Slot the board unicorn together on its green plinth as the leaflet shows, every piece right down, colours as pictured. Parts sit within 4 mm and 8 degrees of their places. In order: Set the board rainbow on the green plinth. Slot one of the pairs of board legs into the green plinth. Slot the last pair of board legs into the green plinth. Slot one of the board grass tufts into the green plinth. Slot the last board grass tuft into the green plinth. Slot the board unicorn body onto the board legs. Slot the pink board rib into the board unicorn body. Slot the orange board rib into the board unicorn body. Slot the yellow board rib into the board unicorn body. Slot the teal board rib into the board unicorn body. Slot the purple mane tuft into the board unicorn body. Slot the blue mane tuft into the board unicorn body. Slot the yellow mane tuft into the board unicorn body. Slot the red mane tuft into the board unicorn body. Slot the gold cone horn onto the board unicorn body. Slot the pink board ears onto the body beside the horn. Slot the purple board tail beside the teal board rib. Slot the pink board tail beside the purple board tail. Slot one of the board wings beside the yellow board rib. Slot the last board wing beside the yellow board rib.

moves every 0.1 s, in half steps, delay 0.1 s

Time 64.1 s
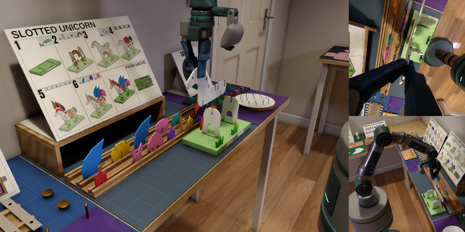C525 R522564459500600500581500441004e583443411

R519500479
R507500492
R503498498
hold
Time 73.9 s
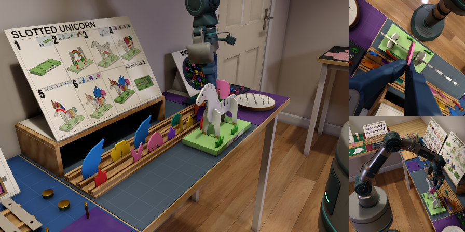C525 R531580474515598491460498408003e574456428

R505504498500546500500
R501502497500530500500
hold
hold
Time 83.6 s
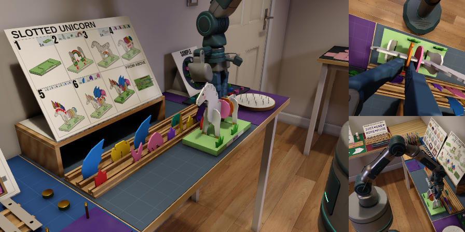C525 R535595478511599490440499420008e572463436

R468494521
R464492525501496502500
R475492516502476503500
R488490504504456505503
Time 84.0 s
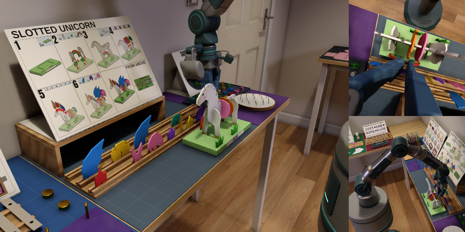C525 R528594483511599491446499416008e570466437

R487490487502454503500
R474494475502462504500
R446500453502464504500
R421502432501464504500
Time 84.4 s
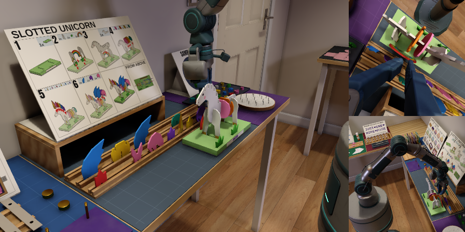C525 R522593478510599496474498403011e567465433

R405504418503460503500
R401506414501458504500
R401506411500458504500
R403506412500458506500
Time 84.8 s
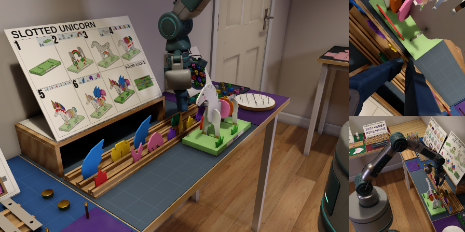C525 R501595461509600500504499400011e556467423

R401506412500458506500
R402506414497458506500
R399508413497458505500
R400508413498458506500
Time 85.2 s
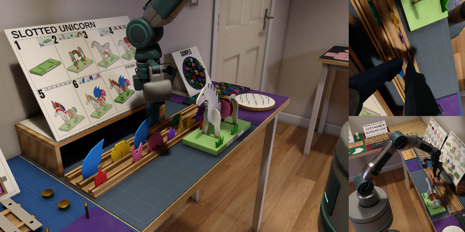C525 R480597442506600501535499406011e546473412

R406506418498460506500
R415504426497462505500
R439506445497464505500
R464506467497464505500
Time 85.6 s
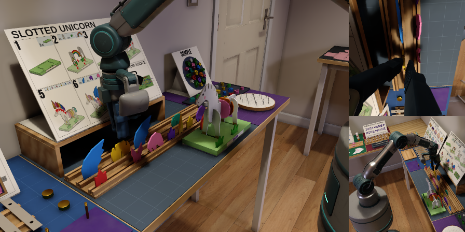C525 R462599427503600502561499420011e537481404

R486504489496458505500
R497504497498456506500
R501502501499472504500
hold
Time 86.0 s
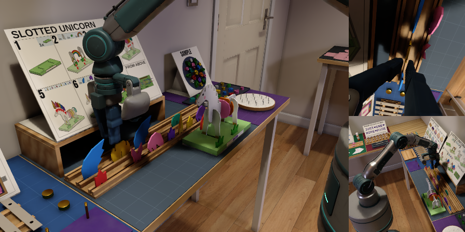C525 R460600425500600500580500440011e537482404

R503498500500498500500
hold
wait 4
R504496502
hold
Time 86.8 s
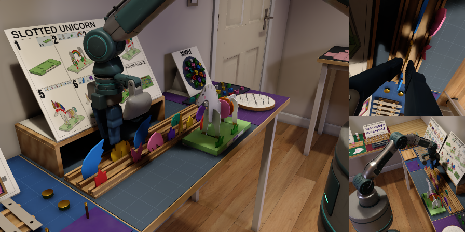C525 R460600425500600500580500441011e537482404

hold
hold
R504512499
R506526498
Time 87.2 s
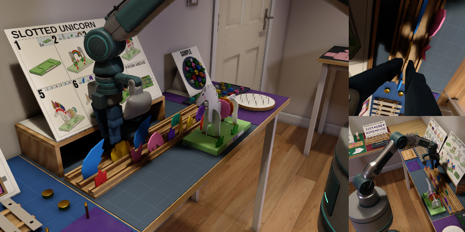C525 R460600425500600500580500440011e536483404

R503534498
R500532500
R501526502
R501518502
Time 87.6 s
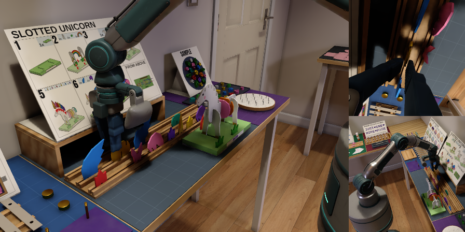C525 R460608425500600500580500440011e534487405

hold
R503500500500498500489
hold
R503498500500500500500
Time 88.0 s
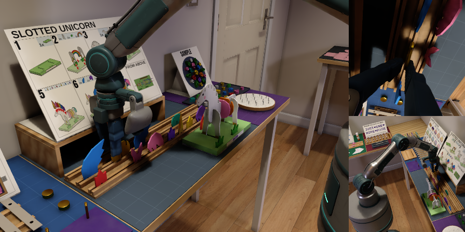C525 R460609425500600500581500441011e534488405

hold
hold
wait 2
R502490499
R502482499
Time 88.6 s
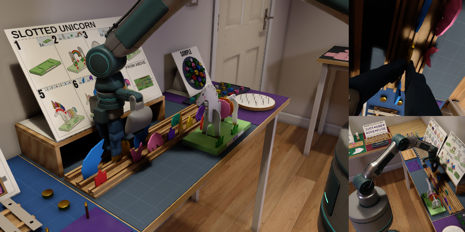C525 R460609425500600500581500441003e534487405

R503472500
R504464502500504500500
R505456504500524500500
R513452510499546498500
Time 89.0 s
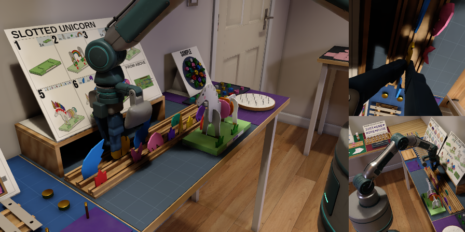C525 R460603425500600500579500438003e536483404

R533450532499552498500
R555452555500548500500
R576460578499542502500
R587470590498538499500
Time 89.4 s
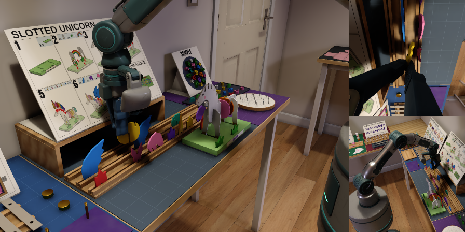C525 R468594434500600500552500414003e544474409

R591474596499536497500
R592474596501536498500
R593474593501536498500
R595474594501536498500
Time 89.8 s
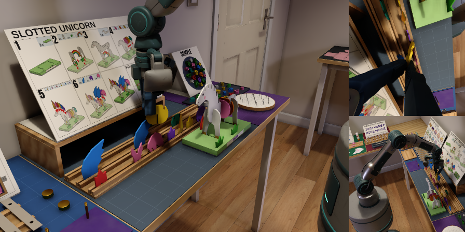C525 R487589454500600499527499404003e555466419

R596472588500538498500
R600468581500538498500
R608462568500538498500
R613458556500538498500
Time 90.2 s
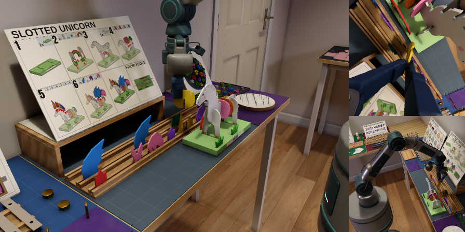C525 R507583472500600498499498400003e568459426

R616454542500536498500
R613456532500536498500
R594474523500538498500
R568498513499542498500
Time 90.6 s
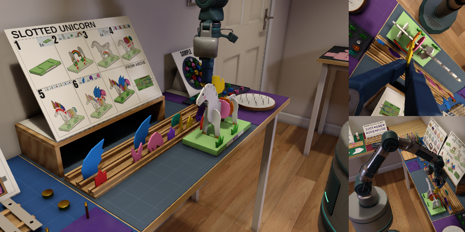C525 R531574481499600498472498404003e583451426

R538520506499548498500
R516528502501548497500
R506520499501530497500
R501506497500510500500
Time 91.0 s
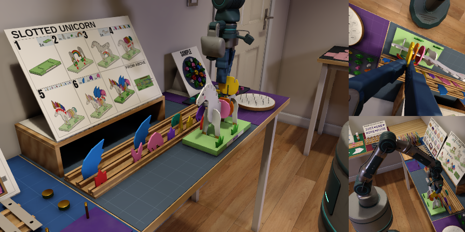C525 R538579483500600498442498419003e583452429

hold
hold
hold
hold
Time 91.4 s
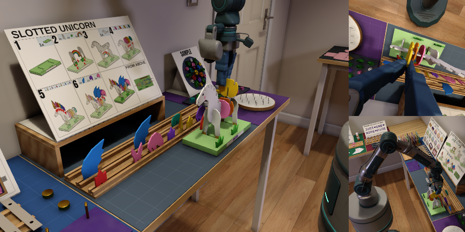C525 R538579483500600498441498420003e583452429

R499498496
hold
R501498494
hold
R500496497
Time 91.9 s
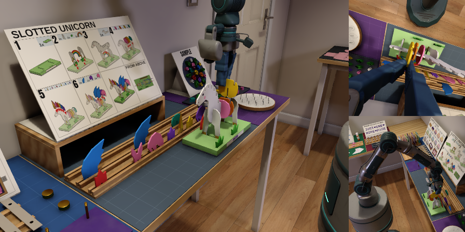C525 R538579483500600498441498420003e583451429

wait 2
R503498498
R503510498501502502500
R503526498
R500542497
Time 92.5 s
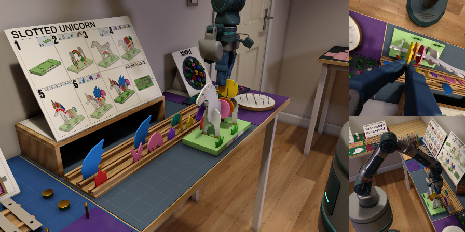C525 R539581483499600498440498420003e583452430

R500548497
R500546497
R500536497
R500522497
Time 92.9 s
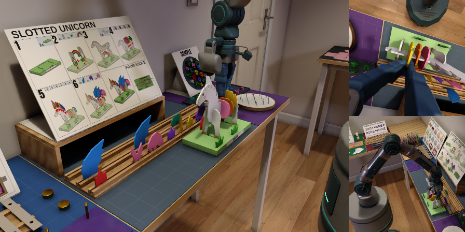C525 R538591483499600498440498420003e579457434

R502508496
hold
hold
hold
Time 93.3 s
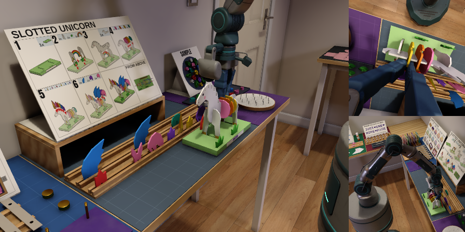C525 R538593483499600498440498420003e579458434

R500498497500500500507
R500498497500500500510
R500498497500500500503
R499496498
R492498503
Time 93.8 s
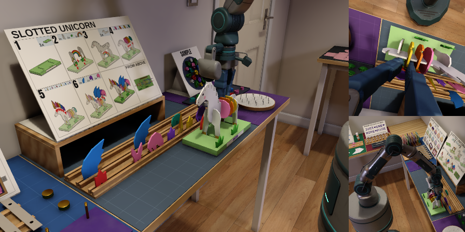C525 R538593483499600498440498420016e579458434

R481496512
R470494520
R465492524500496500500
R476492515500478500500
